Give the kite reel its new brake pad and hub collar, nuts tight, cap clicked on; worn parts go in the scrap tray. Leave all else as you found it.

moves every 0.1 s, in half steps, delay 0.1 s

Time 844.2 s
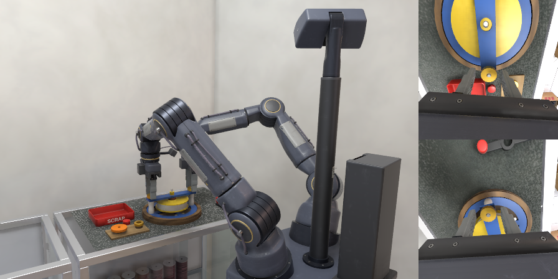C510 R486611579501600500541500409046e562535588 L450611557500600501541500409048e478530486

R502498500500500502461 L502500500500500500460
L502500500500500500469
hold
R502498498500490500500 L502500500500492500500
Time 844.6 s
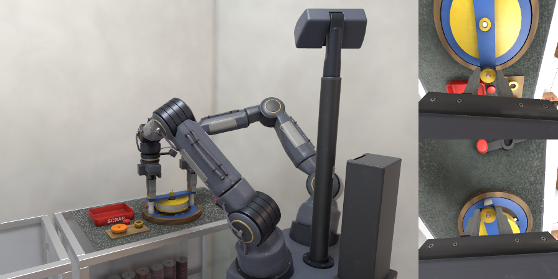C510 R486611579500600500540500409029e562535588 L450611557500600500541500409028e478530486

R502498498500450500500e497516516 L502500500500450500500
R502498498500404500500 L502500500500406500500
R502498500500382500500 L502500500500382500500
R502498500500376500500e498524524 L502500500500374500500
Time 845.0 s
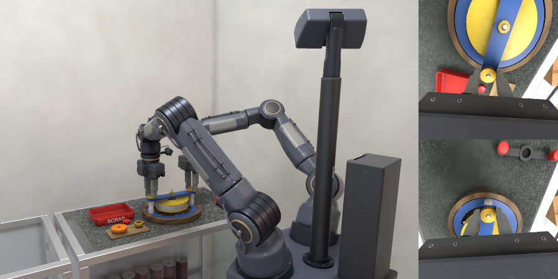C510 R486611579500600500577500436029e562537590 L450611557500600501576500435028e480529487

R502498498500378500500 L502500500500376500500
R502498498500376500500 L502500500500376500500
R502498498500376500500e496526522 L502500498500376500500
R502498500500376500500 L502500498500376500500
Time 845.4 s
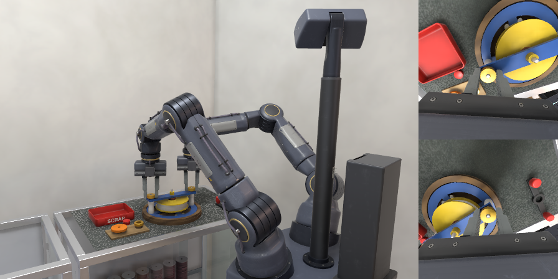C510 R486611579500600500598500520029e562541595 L450611557500600500598500520028e484527490

R502498500500378500500e495528520 L502500498500378500500
R502498500500376500500 L504500498500376500500
R504498500500378500500e495528518 L504500500500376500500
R504498500500378500500 L502500500500378500500
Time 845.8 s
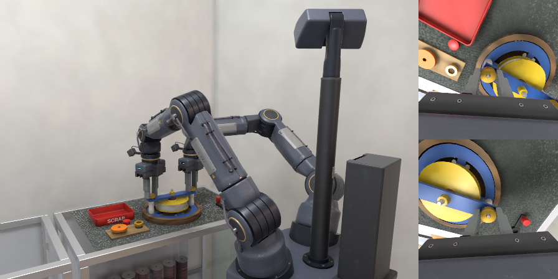C510 R486611579500600500545500589029e561547599 L450611557499600500545500589028e489525493

R504498498500378500500e493526517 L502500500500380500500
R504498500502378500500 L502500500500378500500
R504498500502380500500e493526513 L502500500500378500500
R504498500502376500500 L502500500500376500500
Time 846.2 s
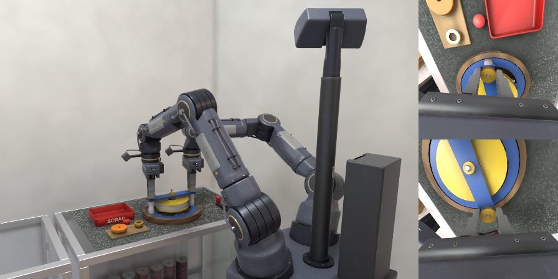C510 R486611579500600500459500591029e561552603 L450611556500600500459500591028e493523497

R504498500500376500500e493526511 L502500500500378500500
R504498500500376500500 L502500500500376500500
R502498502500376500500e493526511 L502500502500376500500
R502498500500384500510 L502500502500384500510
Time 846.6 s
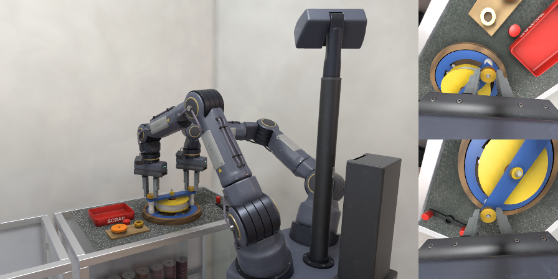C510 R486611579500600500403500525029e560557605 L450611556500600500403500525028e498523501

R502498500500428500500 L502500500500428500500
R504498500500470500500 L502500500500470500500
hold
R502498498
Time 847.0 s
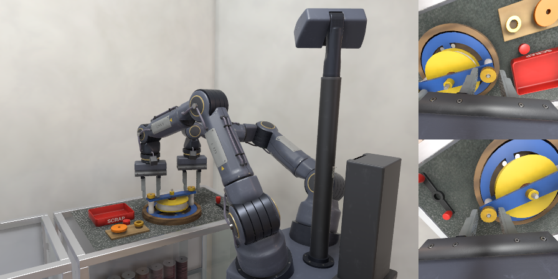C510 R486611579500600499402500480039e559560606 L450611557500600500402500480038e502523505

hold
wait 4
L504498498
R502500496 L504496498
hold
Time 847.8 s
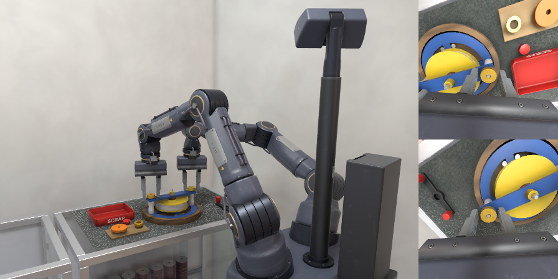C510 R486611579500600499402500481039e559560606 L450611557500600500402500480038e502523505

hold
hold
R502498500500550500500e500498498 L502500498500550500500
R502498500500600500500 L502500498500600500500
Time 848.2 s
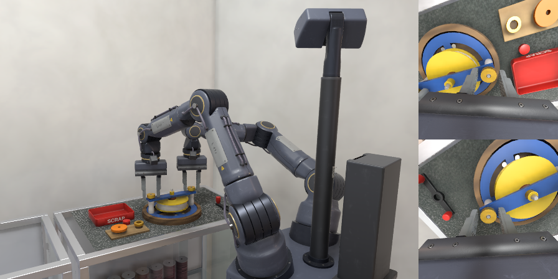C510 R486611579500600499401500484039e559560606 L450610557500600500401500484038e502523505

R502498498502620500500e503480492 L500498498500620500500
R502498498502620500500 L500498498500620500500
R502498498500624500500e503480490 L502498498500624500500
R502498500500622500500 L502498498500622500500
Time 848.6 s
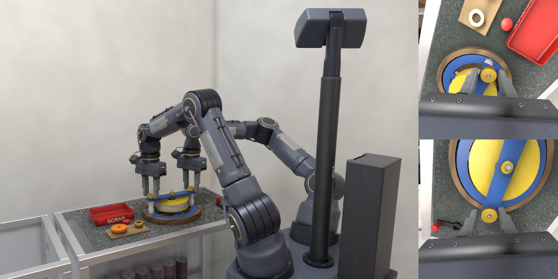C510 R486611579500600500424500565039e560555604 L450611556500600499424501565038e497523501

R502498498500622500500e503480488 L502498498500622500500
R502498498500624500500 L502498500500622500500
R502498500500620500500e503480488 L502500500500620500500
R502498500500622500500 L502498500500622500500
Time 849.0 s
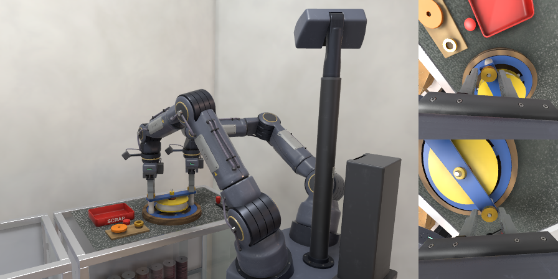C510 R486611579500600500503500600039e561551601 L450610557500600499503501600038e492524496

R502498498500624500500e503478486 L502498498500624500500
R502498498500622500500 L502498498500620500500
R502498500500622500500e501480484 L502500498500622500500
R502500500500620500500 L502500500500620500500
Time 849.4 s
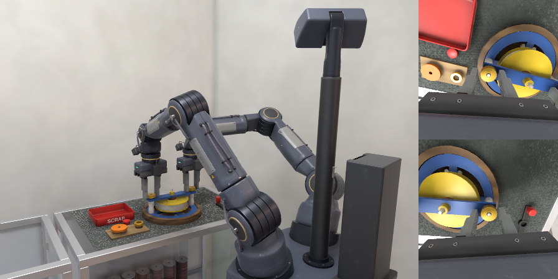C510 R486611579501600500581499559039e561545598 L450610556499600500580501560038e488525492

R502500498500622500500e501480482 L502498500500622500500
R504498498500622500500 L502498500500622500500
R502498498500622500500e501482480 L504498500500622500500
R502498500502622500500 L504498498500622500500
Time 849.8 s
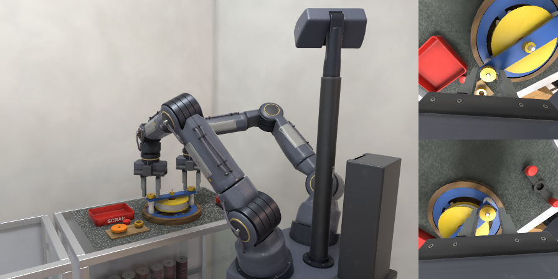C510 R486611579501600500597499475039e562541594 L450610557500600500597500475038e483527489

R502498500502624500500e499482480 L502498498500624500500
R502498500500614502461 L502500498500616500461
R502500500500572502500 L502500500500574500500
R504498498500522500500 L502498500500522500500
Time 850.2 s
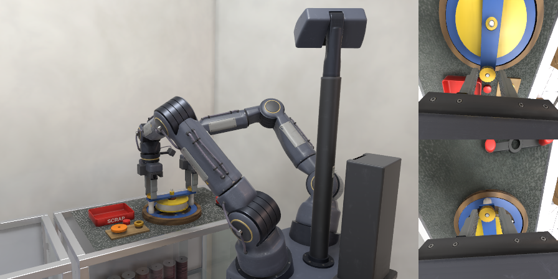C510 R486611579500600500546500411039e562536589 L450611556500600500546500411038e479529487

R504498498500456500500 L502498500500456500500
R502498500500406500500e498522522 L504498500500404500500
R502500498500382500500 L504498500500380500500
R502500498500376500500 L504498500500376500500
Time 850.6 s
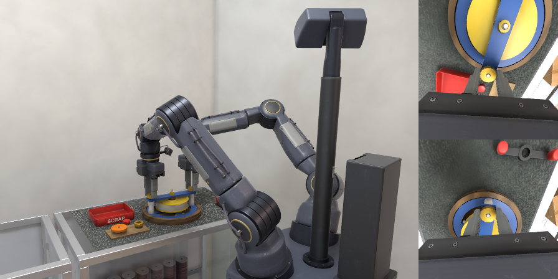C510 R486611579500600500576500435029e562537590 L450610556500600500577500436028e480529487

R502500498500376500500e496526524 L504498500500376500500
R502498498500378500500 L502498500500378500500
R502498498500376500500 L502498500500378500500
R502498498500376500500e496530522 L502498500500378500500
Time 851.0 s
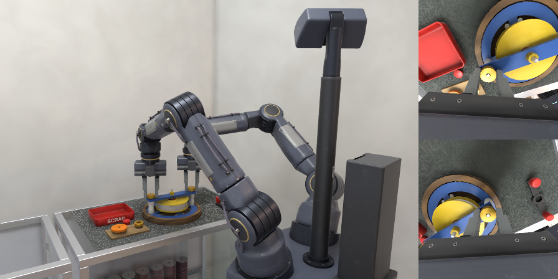C510 R486611579500600501598500520028e562542595 L450610556500600500598500520028e485526490

R502498498500378500500 L502498500500376500500
R502498500500380498500 L502498500500378500500
R502498500500376498500e493528517 L502498500500376500500
R502498498500378500500 L502498500500380500500
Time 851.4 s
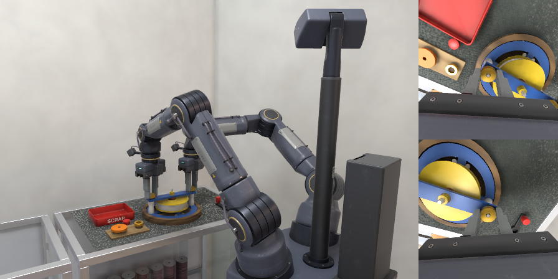C510 R486610579500600500546500589029e561547599 L450610556500600500545500589028e489525493

R502498498500376500500e493528517 L502498498500378500500
R502498498500376500500 L502498498500376500500
R502498498500378500500e493526513 L502498498500378500500
R502498498500376500500 L502498498500376500500
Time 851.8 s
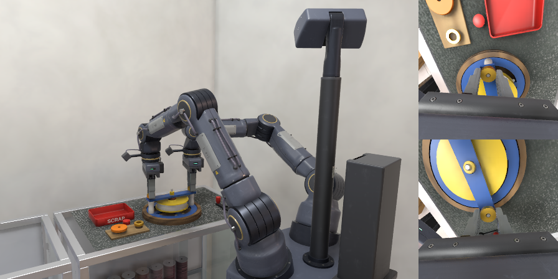C510 R486610579500600500459500591028e561552602 L450610557500600500459500591028e494523497

R502498498500378500500e493528513 L502498498500376500500
R502498498500378500500 L504498498500376500500
R502498498500376500500e495526510 L504498498500378500500e517502521
R502498498500384500510 L504498500500386500510
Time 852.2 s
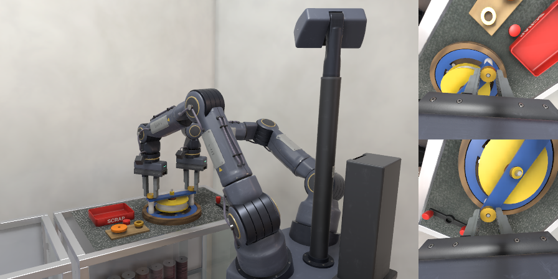C510 R486610579500600500403500526028e559557605 L450610556500600500403500525028e499522502

R502498498500426500500 L502498500500426500500
R502498498500470500500 L502498500500470500500
hold
hold
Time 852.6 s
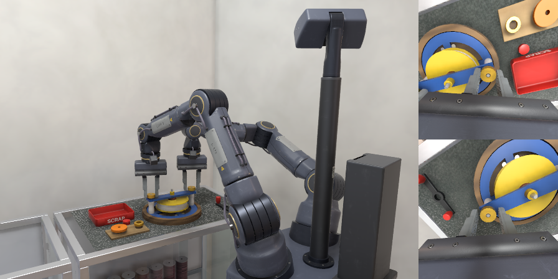C510 R486610579500600500402500481038e559560606 L450610557500600500402500480035e502523504

R502500500
hold
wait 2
R502498498500550502500e502498500 L502498498500550500500
R502498498500600502500 L502498498500600500500
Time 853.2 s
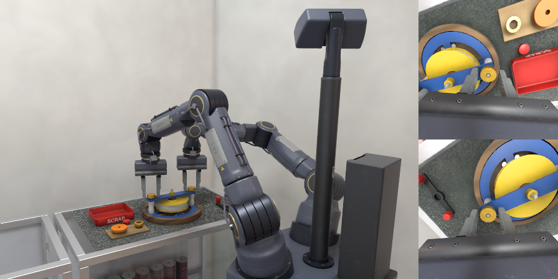C510 R486610579500600500402500481038e559560606 L450610557500600500402500481038e502523504

R502498500500620500500 L502498498500620500500
R502498498500622500500e501480490 L502500498500622500500
R502498498500622500500 L502500498500622500500
R502500500500624500500 L500498498500622500500
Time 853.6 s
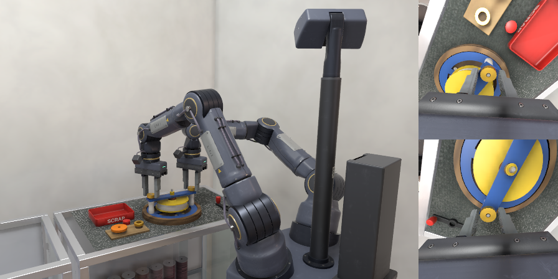C510 R486610579500600500417500556038e560556604 L450610556500600500417500556038e497523500

R502498500500624500500e501480488 L502498500500624500500
R502498498500620500500 L502498500500620500500
R502498500500622500500 L502498498500622500500
R502498498500622500500e501480488 L502498498500622500500
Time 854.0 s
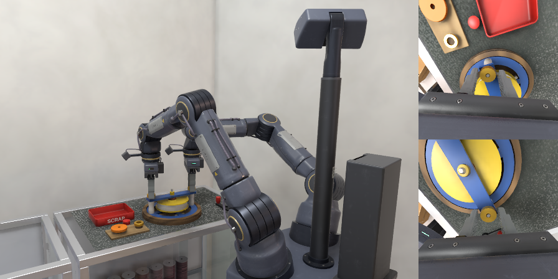C510 R486610579500600501493499600038e561551601 L450610557500600499493501600038e492524496

R502498498500620502500 L502500498500620500500
R502500500500622500500 L502500500500620500500
R502498500498620500500e501482484 L502498500500620500500
R502498498500622500500 L502498498500622500500
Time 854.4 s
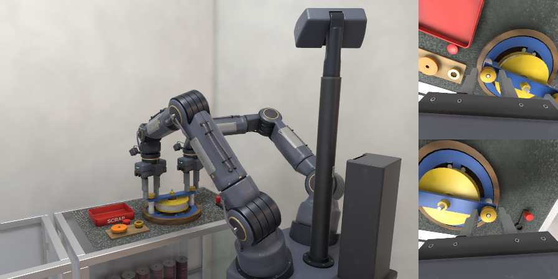C510 R486610579500600501573499568038e561545598 L450610557500600500573500568038e488525492

R502498498500622502500e501480482 L502498498500622500500
R502498498500622502500 L502498498500622500500
R504500500500624500500e501482482 L504498500500624500500
R504498500500622500500 L502500500500622500500
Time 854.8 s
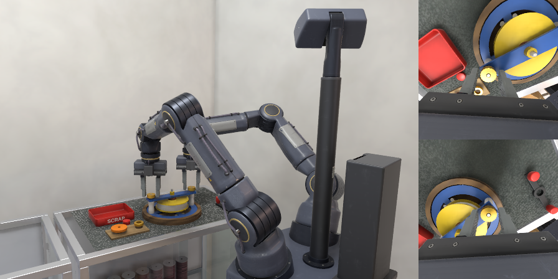C510 R486610579500600500599500485038e562541594 L450610556500600500599500486038e483527489

R502498500500622500500 L502500500500622500500
R502498500500614500462e499484480 L502498500500614500461
R502498498500576500500 L502498498500576500500
R502498498500522500500 L502498500500522500500
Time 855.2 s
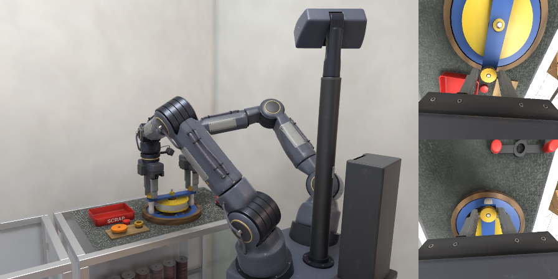C510 R486610579501600500553499415038e562536589 L450610557500600500553500415038e479530487

R502498500500456500500 L504498500500456500500
R504500500500406500500e500518522 L504498500500406500500
R504500500500382500500 L504498500500382500500
R504500500500376500500 L504498500500376502500
